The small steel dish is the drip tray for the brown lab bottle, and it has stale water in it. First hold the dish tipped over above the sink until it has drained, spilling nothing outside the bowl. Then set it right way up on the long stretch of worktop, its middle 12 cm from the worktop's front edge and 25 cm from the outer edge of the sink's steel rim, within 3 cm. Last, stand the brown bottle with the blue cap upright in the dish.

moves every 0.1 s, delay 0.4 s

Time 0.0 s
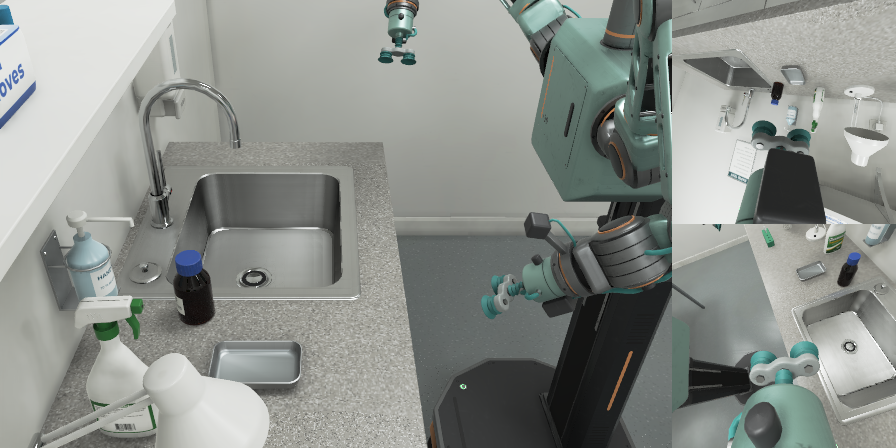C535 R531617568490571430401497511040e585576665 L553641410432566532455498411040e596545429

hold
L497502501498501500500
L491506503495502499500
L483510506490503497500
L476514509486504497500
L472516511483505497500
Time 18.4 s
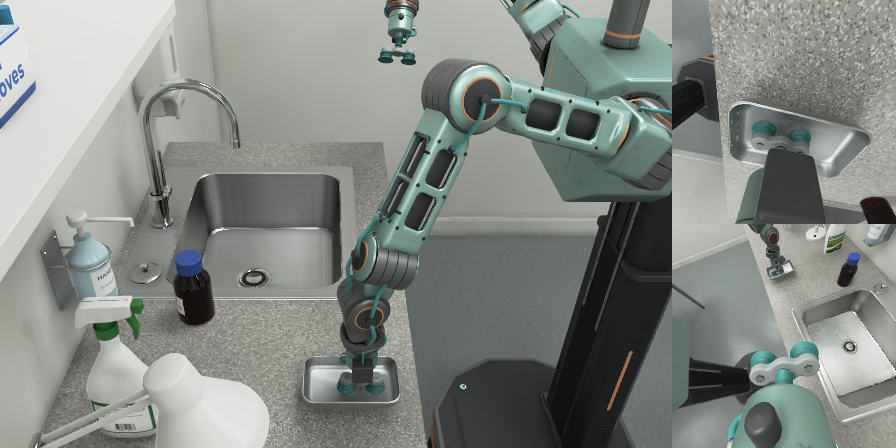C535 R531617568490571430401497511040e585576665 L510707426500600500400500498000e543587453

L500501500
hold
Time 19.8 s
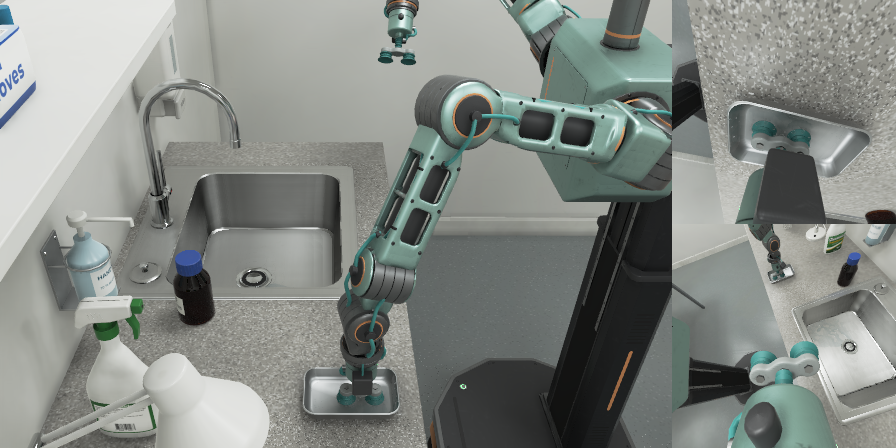C535 R531617568490571430401497511040e585576665 L510712426500600500400500498040e541592452

L495475505500500503500
L489467509501500507500
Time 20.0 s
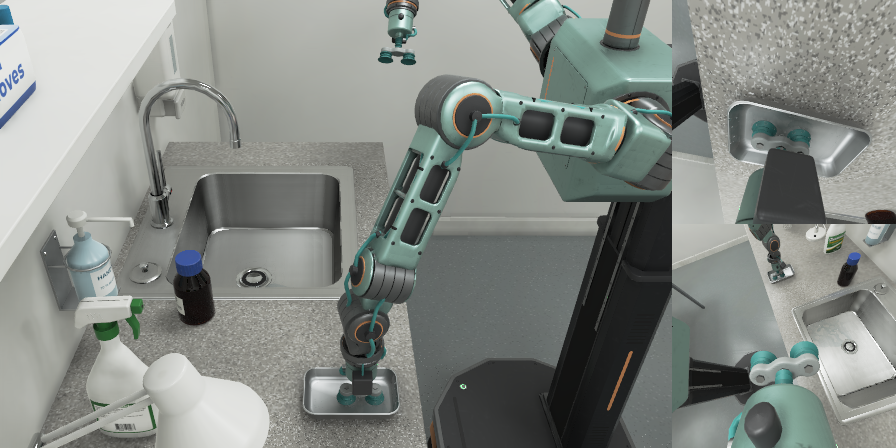C535 R531617568490571430401497511040e585576665 L510712426500600500400500498040e541592452

L483470514501501513500
L478479518501502518500
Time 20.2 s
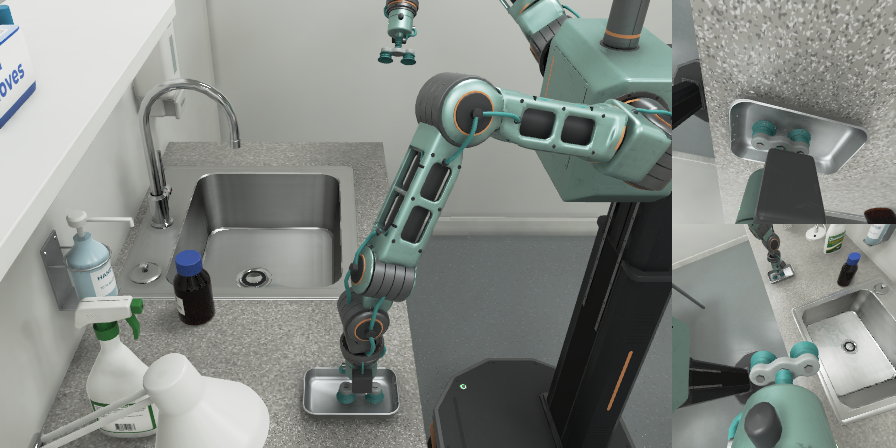C535 R531617568490571430401497511040e585576665 L510710426500600500400500498040e542592452

L475486519501502521500
L474489519502501522500
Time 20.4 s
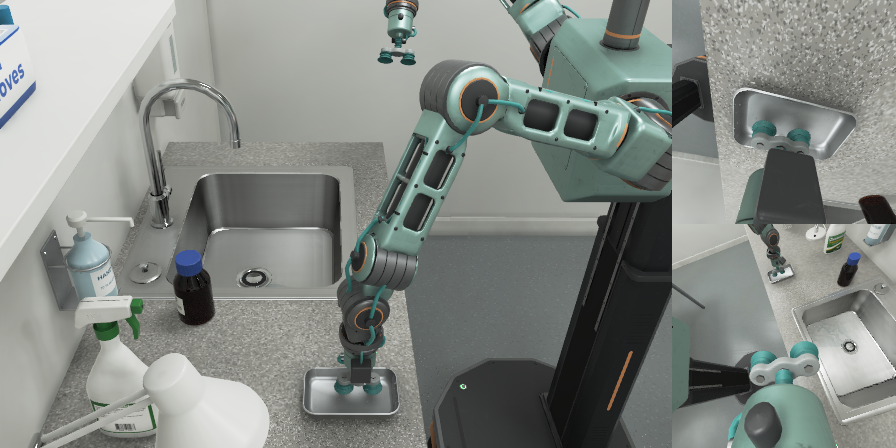C535 R531617568490571430401497511040e585576665 L508704427497600500400497498040e543587453

L475490520502501522500e501496504
L475490520501502522500
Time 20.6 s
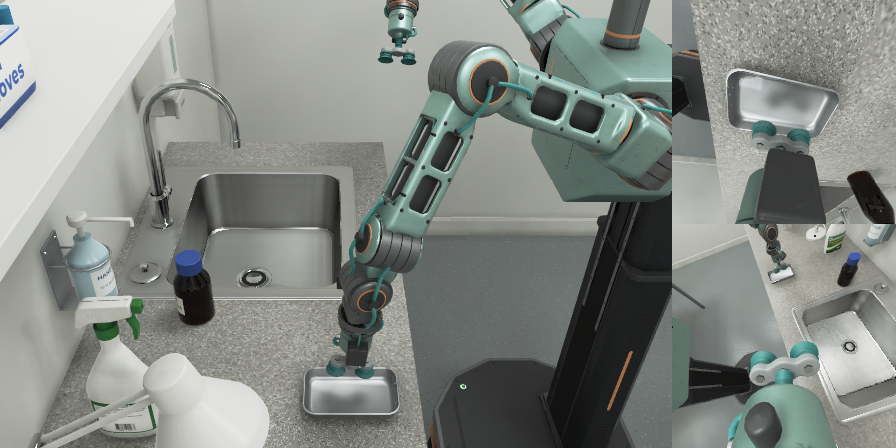C535 R531617568490571430401497511040e585576665 L504698431485599501401485499040e545581454

L475492521501502522500
L473493522501502522500
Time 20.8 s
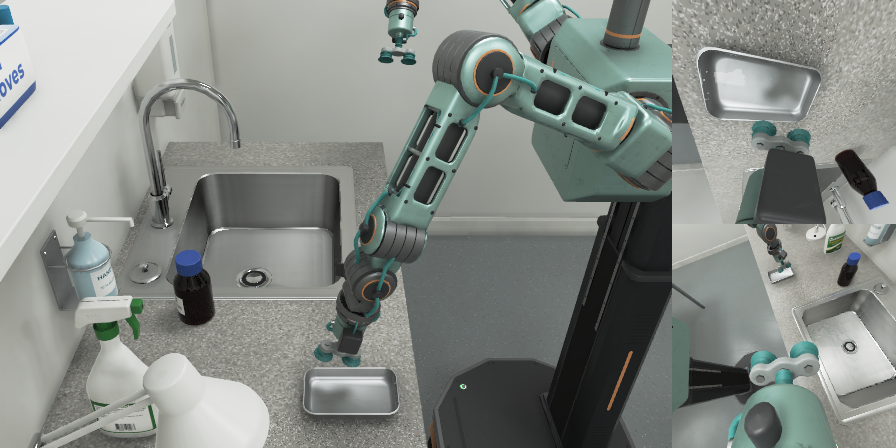C535 R531617568490571430401497511040e585576665 L498695435470595502405470501040e547578455

L472495521501501521500
L472496521502501522500
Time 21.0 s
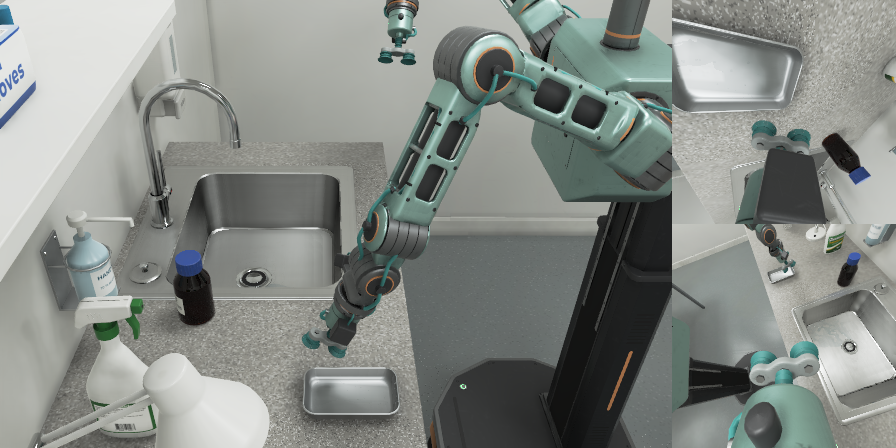C535 R531617568490571430401497511040e585576665 L493693439455589503411455501040e547577456

L471498523502502522500
L470499524501502522500
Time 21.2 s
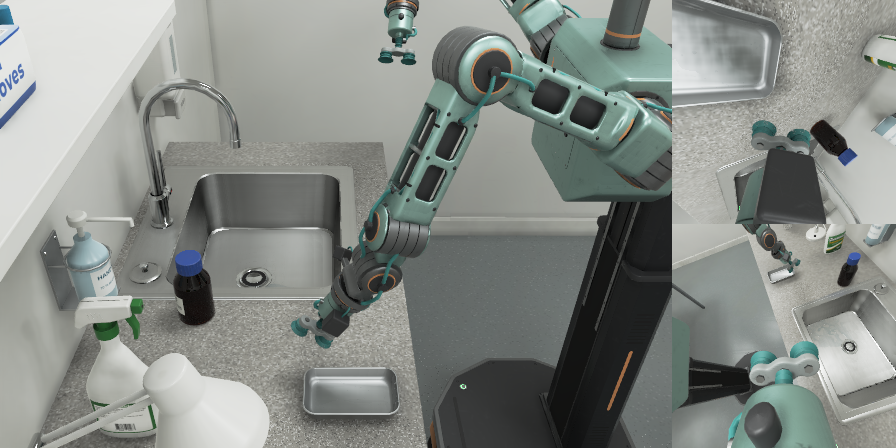C535 R531617568490571430401497511040e585576665 L487691444441581505419441502040e547577457

L469501525501502522500
L467503526501502522500e487536510
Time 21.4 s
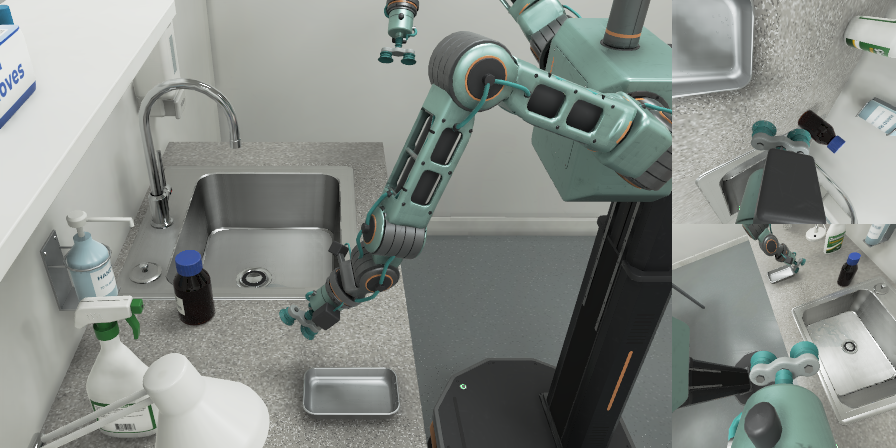C535 R531617568490571430401497511040e585576665 L481690449429570506430429502040e545580457

L467505527501502522500e487542513
L467506528502502522500e489545514
